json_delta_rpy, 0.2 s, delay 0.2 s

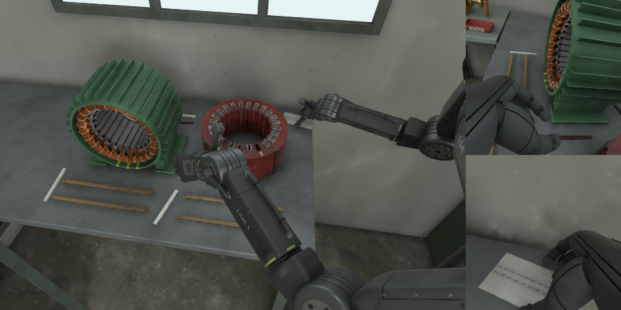R 396 -488 13, 48 -5 -88, -10 -99 0, 39, tips 13 4 105, 12 75 105, 5 37 62, -8 34 56, -17 33 50. L 634 -75 170, 16 -73 -66, -93 -34 16, 10, tips 12 -23 104, 13 -55 105, 5 -37 62, -8 -34 56, -18 -33 50. Base. Camera 395 378 742, 19 -64 -75, -96 -28 0

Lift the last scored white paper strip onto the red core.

{"right": {"position": {"x": 0.1, "y": 0.3, "z": 0.1}, "grip": 0.42, "thumb": {"thumb_x": -0.3, "thumb_y": 4.0, "thumb_z": 0.0}, "index": {"index_x": 0.3, "index_y": -5.0, "index_z": 0.0}}}
